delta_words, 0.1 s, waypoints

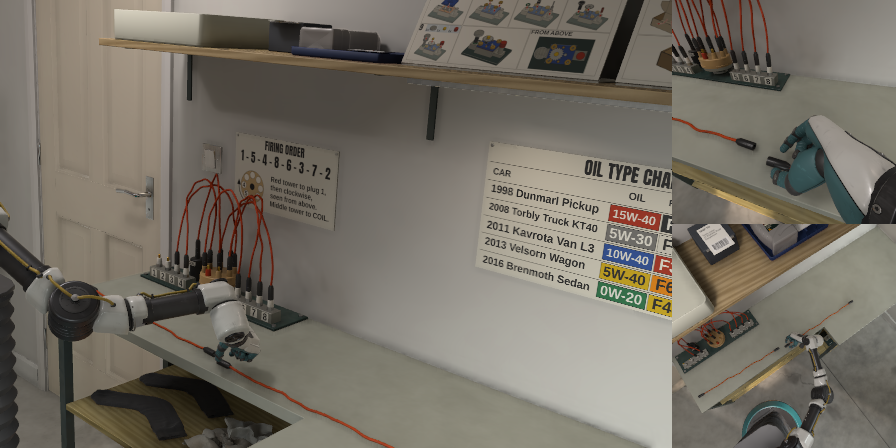R -213 761 1643, -44 81 38, 65 0 76, 15, tips 15 26 124, 15 68 125, 6 43 74, -10 40 66, -22 39 59. Base. Camera 1595, 2 25 97, 100 -6 0

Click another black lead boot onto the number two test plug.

R right 2 down 18 away 2 tipaway 0 close 1t500500500i500500500m500500500r500500500l501500500 B500500499
